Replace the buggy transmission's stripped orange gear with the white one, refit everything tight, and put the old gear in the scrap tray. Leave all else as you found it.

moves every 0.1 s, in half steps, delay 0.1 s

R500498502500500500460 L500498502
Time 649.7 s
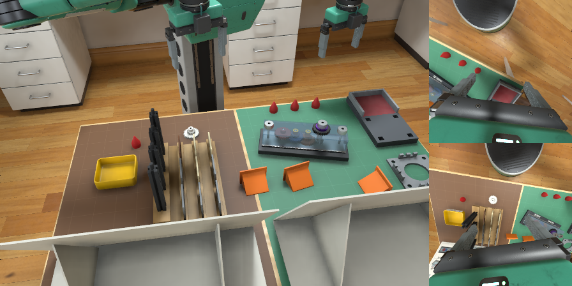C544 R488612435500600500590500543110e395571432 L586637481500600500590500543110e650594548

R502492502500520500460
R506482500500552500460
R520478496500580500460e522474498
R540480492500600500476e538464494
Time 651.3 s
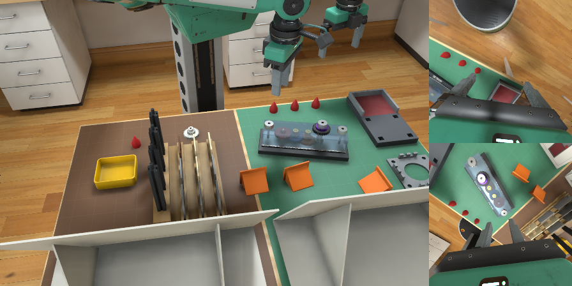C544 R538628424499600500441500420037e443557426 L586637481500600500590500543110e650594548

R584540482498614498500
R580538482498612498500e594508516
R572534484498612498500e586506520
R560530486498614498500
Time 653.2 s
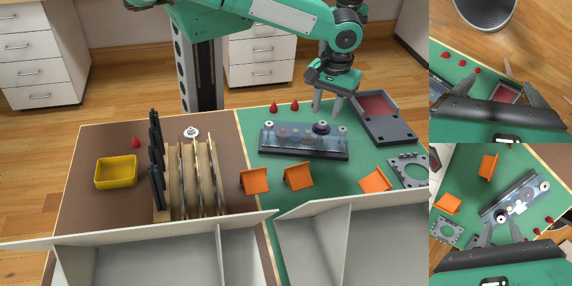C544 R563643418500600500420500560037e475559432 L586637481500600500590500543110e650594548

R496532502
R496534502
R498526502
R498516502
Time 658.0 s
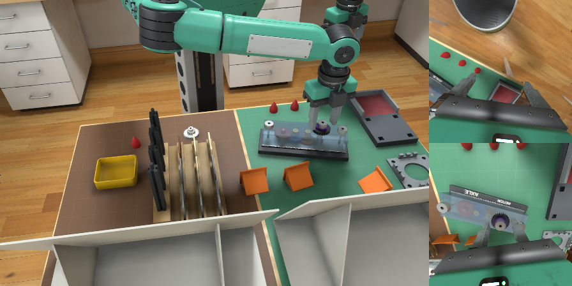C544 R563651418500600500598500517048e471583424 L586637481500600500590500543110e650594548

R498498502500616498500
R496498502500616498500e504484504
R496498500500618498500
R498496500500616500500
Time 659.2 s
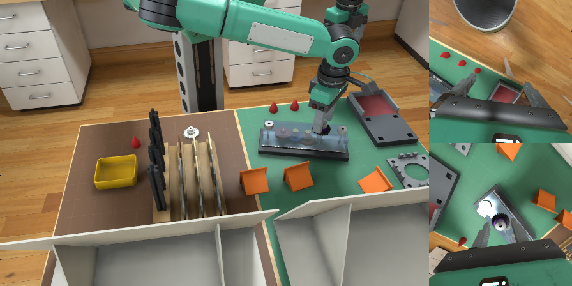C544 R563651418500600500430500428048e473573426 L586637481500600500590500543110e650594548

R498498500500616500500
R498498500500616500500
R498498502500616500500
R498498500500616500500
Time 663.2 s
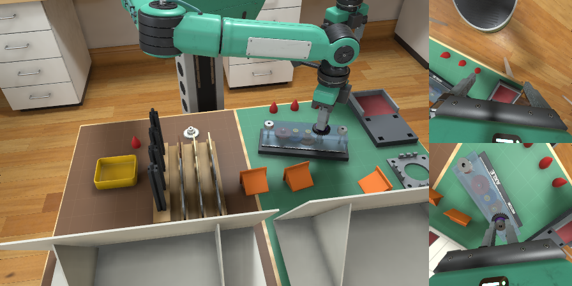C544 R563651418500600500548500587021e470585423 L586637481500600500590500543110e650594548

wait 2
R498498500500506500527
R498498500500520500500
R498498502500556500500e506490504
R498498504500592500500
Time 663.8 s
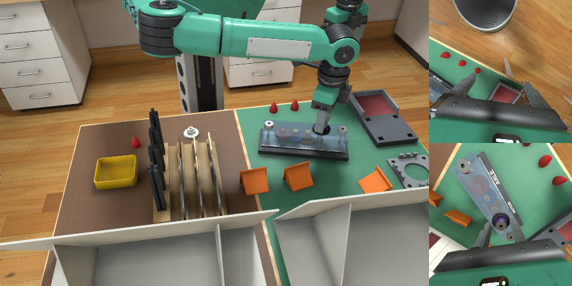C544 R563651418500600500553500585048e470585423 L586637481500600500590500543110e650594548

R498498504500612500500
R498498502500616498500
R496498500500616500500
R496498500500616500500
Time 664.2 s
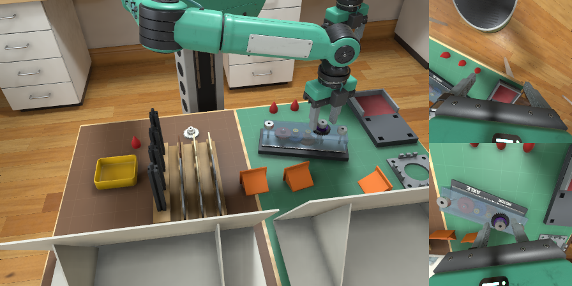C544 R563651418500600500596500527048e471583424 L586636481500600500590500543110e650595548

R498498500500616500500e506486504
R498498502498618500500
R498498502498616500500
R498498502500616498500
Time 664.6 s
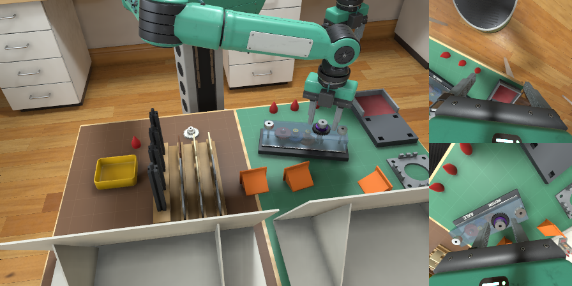C544 R563651418500600500585500447048e471579424 L586636481500600500590500543110e650594548

R496498500500616498500
R496498500500616500500e506484506
R498498502500616500500
R498496502498616500500
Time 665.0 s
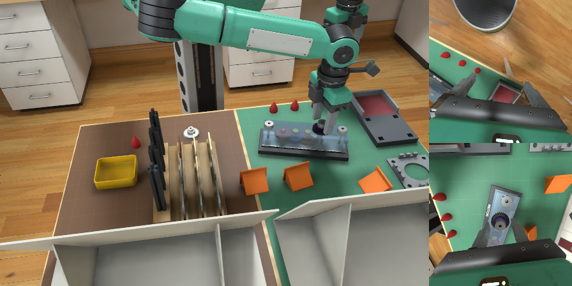C544 R563651418500600500517500401048e472577425 L586637481500600500590500543110e650594548

R498498502498616500500
R498498500500616498500
R498498500500618498500e508480508
R496498500500616500500
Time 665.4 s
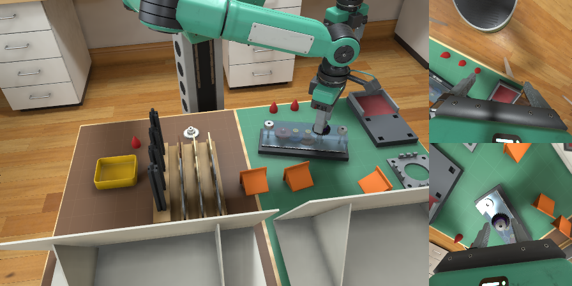C544 R563651418500600500438500421048e473573426 L586637481500600500590500543110e650594548

R498496502500616500500
R498498502500616500500
R498498502500616500500
R498498500500618500500
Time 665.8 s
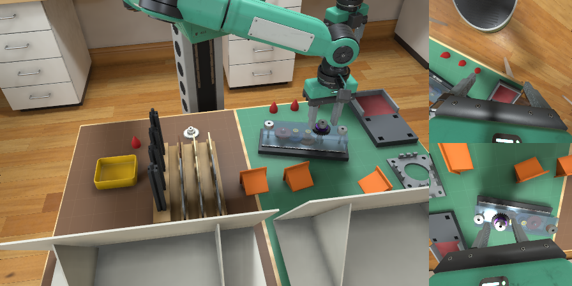C544 R563651418500600500400500493048e474568428 L586637481500600500590500543110e650594548

R496498500500616500500e514476514
R496498500498616500500
R498496502498616500500
R498498502500608500460
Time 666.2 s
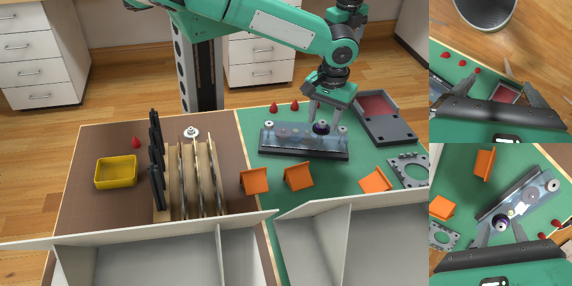C544 R563651418500600500429500570048e476563431 L586637481500600500590500543110e650594548

R498498500500566500460
R498498500500510500460
R498498500500450500478
R498498500500406500500
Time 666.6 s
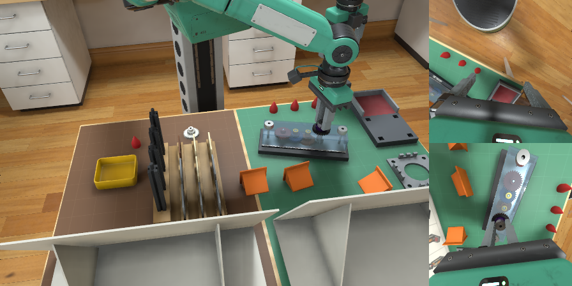C544 R563651418500600500468500595021e478560433 L586637481500600500590500543110e650594548

R498498500500386500500
R498498500500384500500
R498498500500384500500
R498498500502384500500
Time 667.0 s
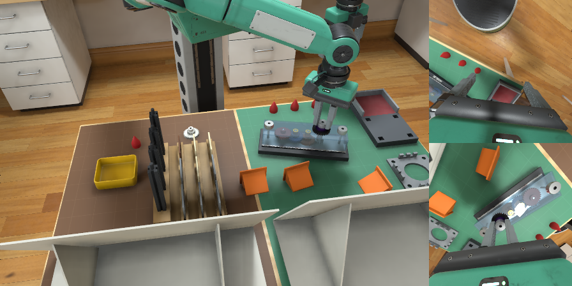C544 R563651418500600499413500549021e476565430 L586637481500600500590500543110e650594548

R498498500502384500500e494526490
R498498500500384500500
R498498500500384500500
R498498500500382500500
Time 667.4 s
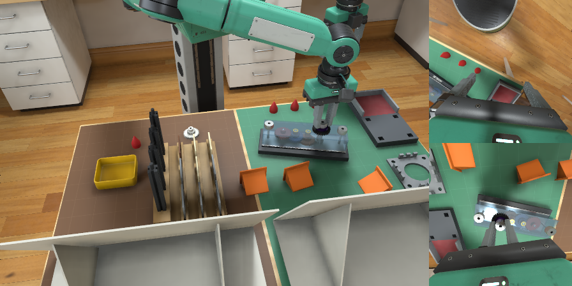C544 R563651418500600500405500468021e474570428 L586637481500600500590500543110e650594548

R498498500500384500500
R498498500500384500500
R498498500500384500500e498518496
R498498500500382500500
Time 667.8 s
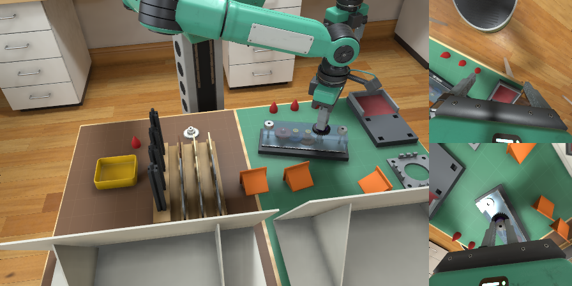C544 R563651418500600499460499408021e472575426 L586637481500600500590500543110e650594548

R498498500500382500500
R498498500500384500500
R498498500500384500500
R498498500500384500500
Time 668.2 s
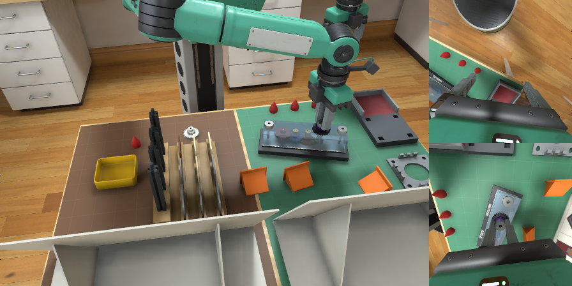C544 R563651418500600499542499409021e471578425 L586637481500600500590500543110e650594548

R498498500500384500500e502514498
R498498500500384502500
R498498500500384502500
R498498500500382502500
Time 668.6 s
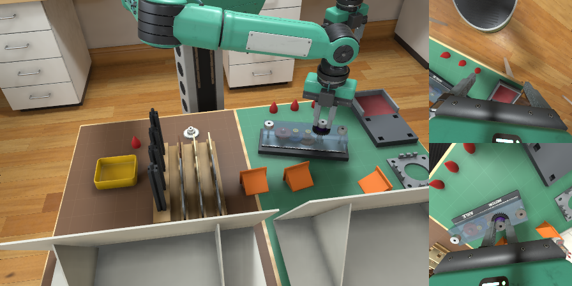C544 R563651418501600499595499470021e471581424 L586637481500600500590500543110e650594548

R498498500500384500500
R498498500500384500500e506508500
R498498502500384500500
R498498502500392500500
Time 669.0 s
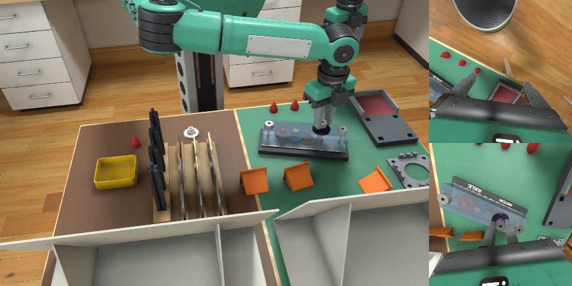C544 R563651418501600500586500551021e470583423 L586637481500600500590500543110e650595548

R498498502500430502500
hold
R498498500500494500500
hold
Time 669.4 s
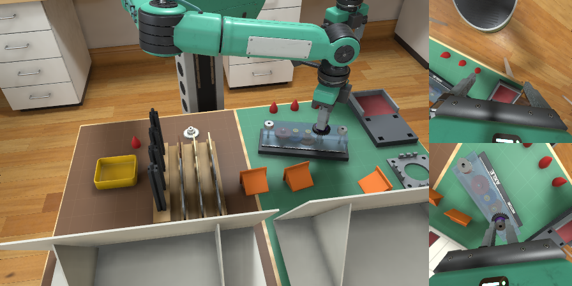C544 R563651418500600500549500587021e470585423 L586637481500600500590500543110e650595548

hold
R498498500500506500527
R498498500500520500500
R498498500500556500500
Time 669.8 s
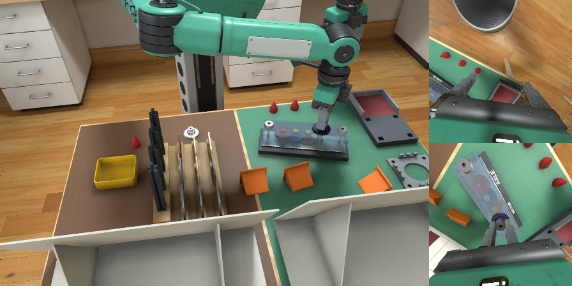C544 R563651418500600500549500587021e470585423 L586637481500600500590500543110e650595548

R498498500500592500500
R498498500500614500500
R496498502498618500500
R496498502498616500500e504484504
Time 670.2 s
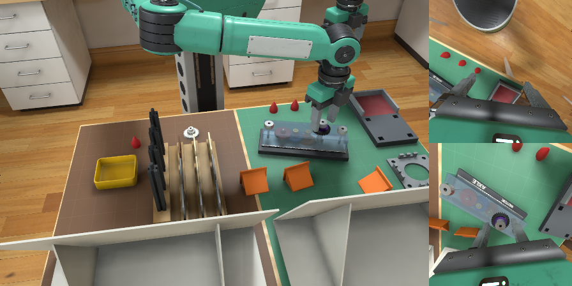C544 R563651418500600500589500546048e471584423 L586637481500600500590500543110e650595548

R498498502500616498500
R498498502500616498500
R498498502500618498500
R498498500500616500500
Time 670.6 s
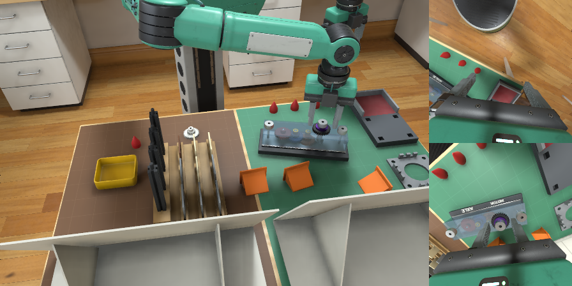C544 R563651418500600500594500466048e471581424 L586637481500600500590500543110e650594548

R498498500500616500500e508484506
R498498500500616500500
R496496502500616500500
R496498502498616498500
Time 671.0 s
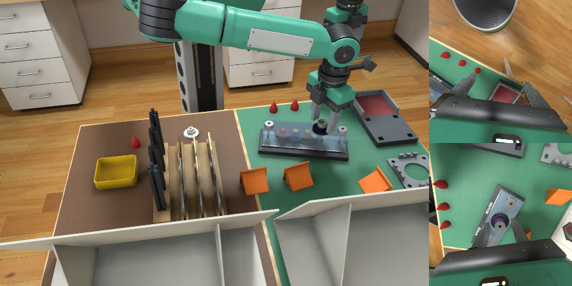C544 R563651418500600500537500407048e472577425 L586637481500600500590500543110e650594548

R498498502498618500500
R498498502500616500500
R498498500500616498500e510484506
R496498500500616498500
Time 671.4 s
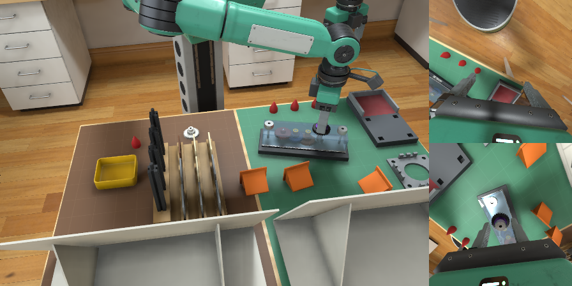C544 R563651418500600500456500410048e472574426 L586637481500600500590500543110e650594548

R496496500500616500500
R498498502500616500500
R498498500500618500500e514478512
R498498502500616500500
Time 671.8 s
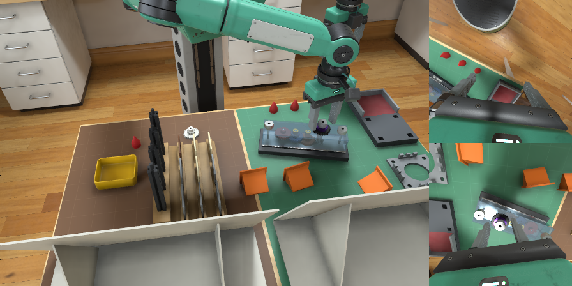C544 R563651418500600500404500473048e473570427 L586637481500600500590500543110e650594548

R498496502500616500500
R498498502500616500500
R496498500500616500500
R498498500500616500500
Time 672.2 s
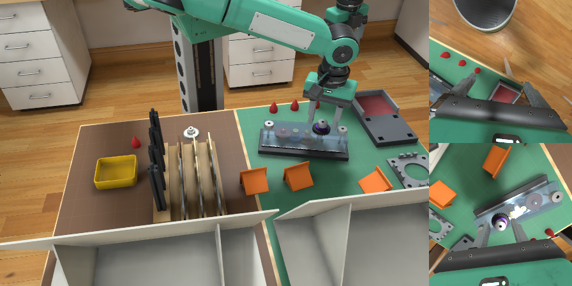C544 R563651418500600500415500553048e475565430 L586637481500600500590500543110e650594548

R498496502500608500460
R498496502500564500460
R496498502500510500460
R496498500500450500500
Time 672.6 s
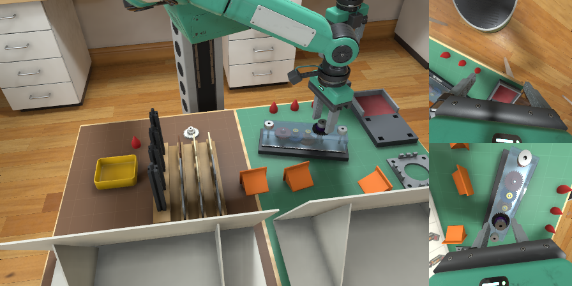C544 R563651418500600500469500595048e477560432 L586637481500600500590500543110e650594548

R496498500500408500500
R498500500500388500460
R498500502500384500477e494526488
R498500502500384500500
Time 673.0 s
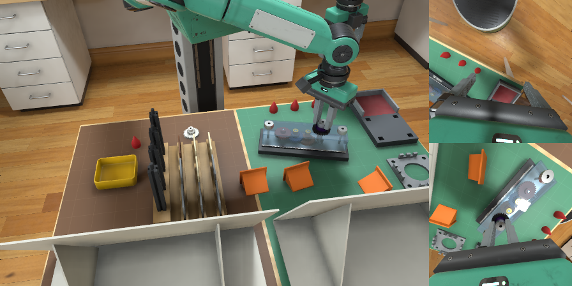C544 R563651418500600500425500566022e476564430 L586637481500600500590500543110e650594548

R498500502500382500500
R498500502500382500500
R498500500500382500500
R498500500500384500500
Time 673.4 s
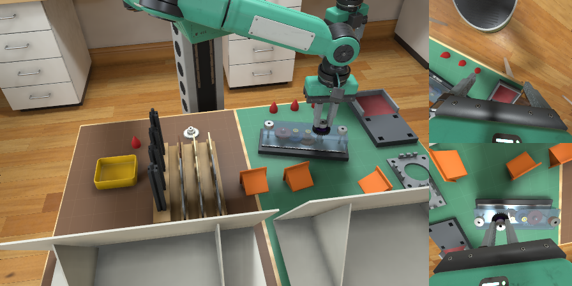C544 R563651418500600500401500488021e474569428 L586637481500600500590500543110e650594548

R498500500500384500500
R498500500500384500500e498520494
R498500500502382500500
R498500500502384500500
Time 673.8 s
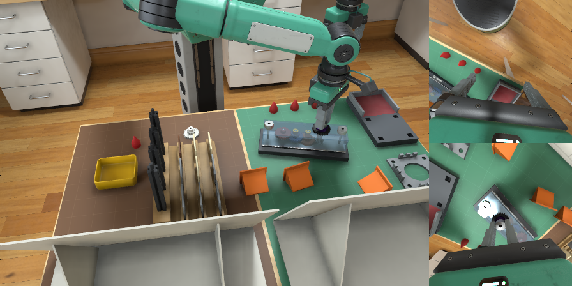C544 R563650418500600499443499418021e472573426 L586636481500600500590500543110e650594548

R498500500500384500500
R498500500500384500500
R498500500500384500500
R498500500500382500500e502514498
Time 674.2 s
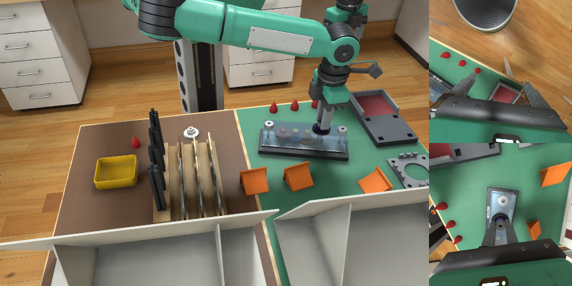C544 R563650418500600500522500402021e472578425 L586637481500600500590500543110e650594548

R498500500500384500500
R498500500500384500500
R498500500500384500500
R498500500500384500500
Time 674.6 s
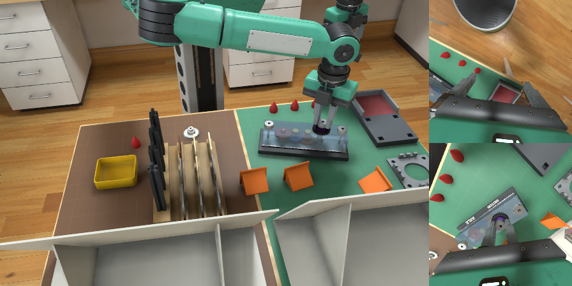C544 R563650418500600500587500451021e471580424 L586637481500600500590500543110e650594548

R498500500500384500500
R498500500500382500500
R498500500500384500500e506508500
R498500500500382500500
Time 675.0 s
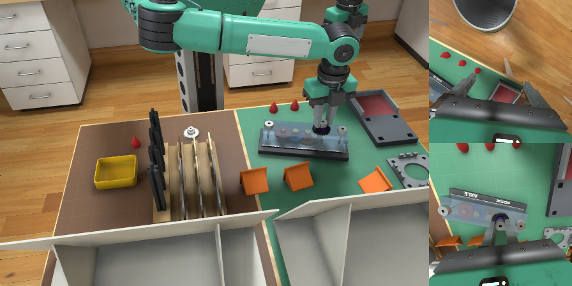C544 R563650418501600500595500532021e470584423 L586637481500600500590500543110e650594548

R498500500500390500500
R498500500500430500500
hold
R498500500500496500500
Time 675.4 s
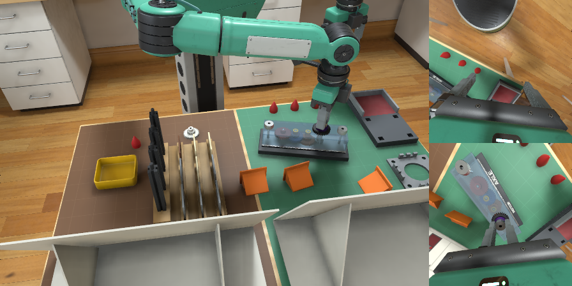C544 R563650418501600500550500586021e470585423 L586637481500600500590500543110e650594548

hold
hold
R498500500500506500527
R498500500500518500500
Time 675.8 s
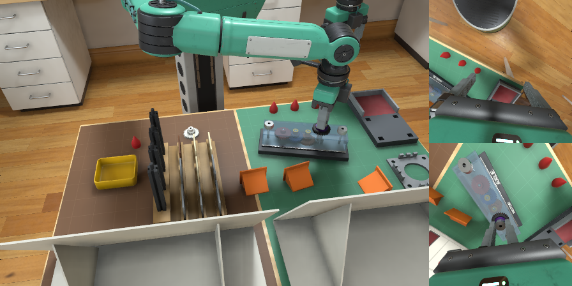C544 R563650418501600500549500587022e470585423 L586637481500600500590500543110e650594548

R498500502500552500500
R498498502500586500500
R498496502500604500500
R496498502500608500500
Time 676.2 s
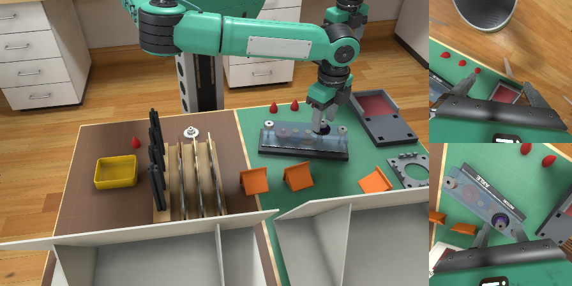C544 R563651418500600500581500558048e470584423 L586637481500600500590500543110e650594548

R496498502500608500500e508484504
R498498500500608500500
R498496500498608500500
R496498502498608500500
